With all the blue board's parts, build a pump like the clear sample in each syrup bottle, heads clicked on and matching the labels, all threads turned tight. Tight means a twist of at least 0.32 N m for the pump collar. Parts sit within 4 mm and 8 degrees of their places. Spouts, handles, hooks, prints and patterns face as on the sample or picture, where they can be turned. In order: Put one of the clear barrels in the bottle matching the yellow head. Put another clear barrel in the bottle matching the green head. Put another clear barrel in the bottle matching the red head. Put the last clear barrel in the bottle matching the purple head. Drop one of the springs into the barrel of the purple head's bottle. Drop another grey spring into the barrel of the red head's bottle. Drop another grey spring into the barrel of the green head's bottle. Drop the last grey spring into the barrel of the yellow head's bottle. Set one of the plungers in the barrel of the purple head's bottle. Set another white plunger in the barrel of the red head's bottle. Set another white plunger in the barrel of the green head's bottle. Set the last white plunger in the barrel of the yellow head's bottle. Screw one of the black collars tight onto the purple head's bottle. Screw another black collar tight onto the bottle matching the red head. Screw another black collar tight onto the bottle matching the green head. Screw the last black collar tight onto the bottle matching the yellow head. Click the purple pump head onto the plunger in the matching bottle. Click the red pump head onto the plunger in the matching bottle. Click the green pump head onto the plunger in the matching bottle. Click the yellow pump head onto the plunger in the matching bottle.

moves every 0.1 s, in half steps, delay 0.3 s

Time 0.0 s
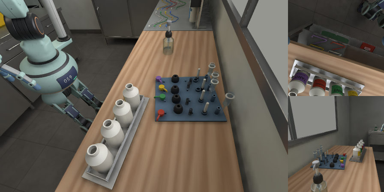C546 R388567332501600500541500591142t500418647i571541647m429541647e369465408

hold
R500492500
R503476499e498478499
R504460499e499456497
R505452498499500497500e498444495
R505462498e498448493
R498470499e499454491
R493486502501500503500e499472491
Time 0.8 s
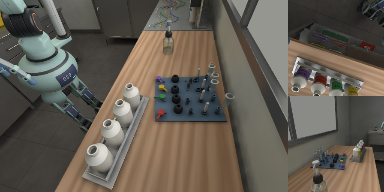C546 R388560332501600499541500591142t500418647i571541647m429541647e369460408

R495500502
hold
hold
hold
R506498500500502500500t500501500i499500500m501500500
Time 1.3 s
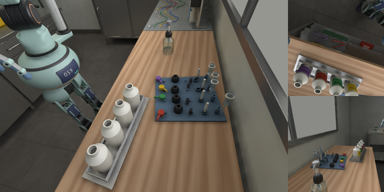C546 R389556332501600500541500591142t500418647i571541647m429541647e369451406

R521502505500508500500t500512500i490494500m510494500
R540504512499516497500
R563510520499526496500t500511499i491495499m509495499
R579516523499534496500t500507499i491495499m509495499
R586518526500538494500t500506500i490495500m510495500
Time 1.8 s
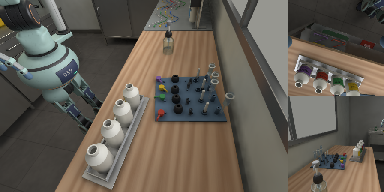C546 R391556333501600500545500589134t500425647i565538647m435538647e369451407

R586518526500538494500t500505500i490494500m510494500
R584520527500538494500t500506500i489494500m511494500
R584520525501538492500t500507500i490494500m510494500
R584518525501536492500t500508500i490494500m510494500
R586520526501536492500t500508500i490494500m510494500
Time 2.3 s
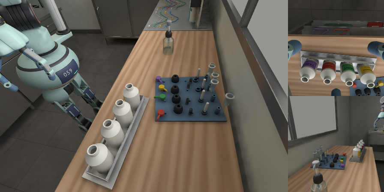C546 R415561340505600498574497567102t500437646i549529647m451529647e375452406

R586520526503538492500t500508500i490494500m510494500
R584520525503538492500t500509500i490494500m510494500
R584520525503536492500t500510500i490494500m510494500
R584520525503536492500t500512500i496497500m504497500
R584520525503538491500t500512500i496497500m504497500
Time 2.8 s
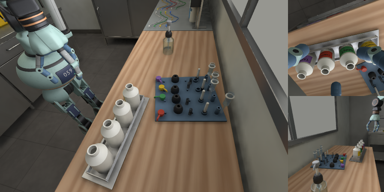C546 R436566347510599497591492541074t500448646i536521647m464521647e382455405

R584520525503538491500t500512500i497498500m503498500
R584520525505536491500t500503499i494497498m506497498
R583522524505536491500t500513496i479488492m521488492
R584522525505536491500t500505499i494497498m506497498
R584520525505536491500t500515496i485492494m515492494
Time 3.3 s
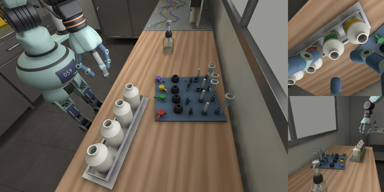C546 R460571353515599495599485507050t500466647i528516647m472516647e394460403

R584520525505536491500t500497502i510506504m490506504
R584522525505536491500i510506504m490506504
R584522527505536491500
R582520526507536492500
R583520524507536492500
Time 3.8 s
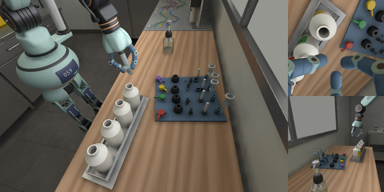C546 R483577360520598494594479472027t500475644i517510643m483510643e407468402

R584522525508536490500
R584522525508536490500
R586522526508536490500
R586522526508536490500
R584522525508536490500
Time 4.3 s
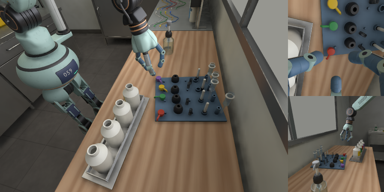C546 R508584368525597493575476438044t500470646i526515646m474515646e423481403

R583520524508536490500
R584520525510536491500
R586522526510534491500
R584522525510534491500
R567518519508528490500
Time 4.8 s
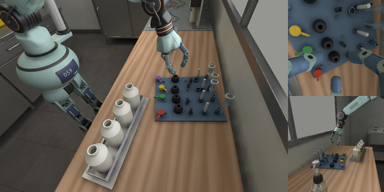C546 R529589374529595491551477417044t500470646i526515646m474515646e433495405

R549512513505520493500
R525504507502510494500
R509502503
hold
R500500500500500500500
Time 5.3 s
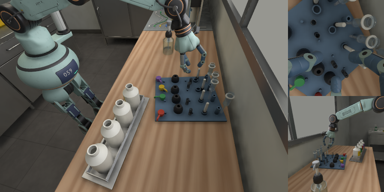C546 R547594379533594490527481406044t500470646i526515646m474515646e444519408

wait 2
B501500501
B509496509
B523490523
B536485537
R507508492 B544482545
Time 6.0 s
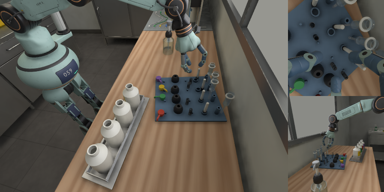C546 R548593381534594491528481406044t500470646i526515646m474515646e445518408

B544482545
B535486536
B521491521
hold
hold
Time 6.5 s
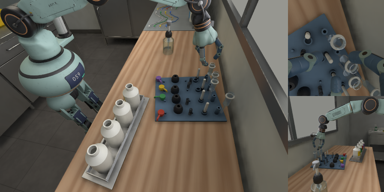C546 R569594392534594496540481411044t500470646i526515647m474515646e461518405

hold
hold
hold
hold
hold
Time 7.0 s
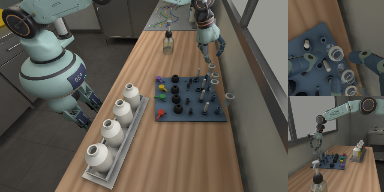C546 R572593395535594496542481412044t500470646i526515646m474515646e465519405

hold
hold
hold
R508514496
R513526492501500498500
R513538492
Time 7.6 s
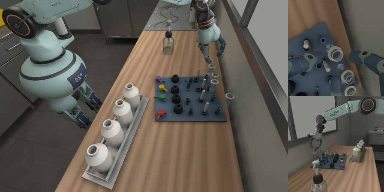C546 R572593394535594496542481412044t500470646i526515646m474515646e465519405

R510538495
R505538498
R503530499
R500516500
hold
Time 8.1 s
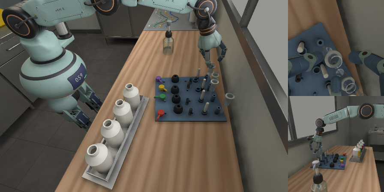C546 R575600393535594497542481411044t500470646i526515646m474515646e467528404

R500500500
hold
hold
Rt500504500i496497500m504498500
hold
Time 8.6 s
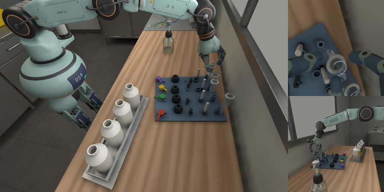C546 R575604393535593497542481411044t500470646i526515646m474515646e467531404

Rt500504500m504497500
Rt500504500i496498500m504497500
Rt500504500i496498500m504497500
Rt500504500i496498500m504498500
Rt500504500i496498500m504498500
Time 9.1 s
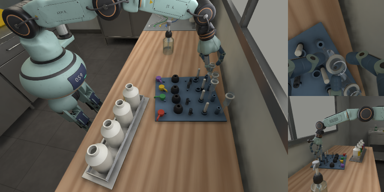C546 R575604393535593497542481411036t500474646i522512646m478513647e467531404

Rt500504500i496498500m504498500
Rt500501500i498499499m502499499
Rt500504498i492496496m507496496
Rt500508496i487493493m512493493
Rt500510495i487492493m514492493
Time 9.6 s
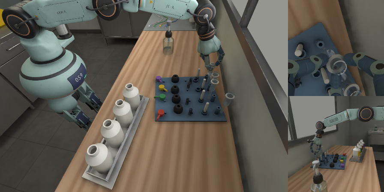C546 R575604393535593497542481411027t500478647i519511647m482511647e467531404

Ri488493494
hold
Ri489494495
Rt500506498
hold
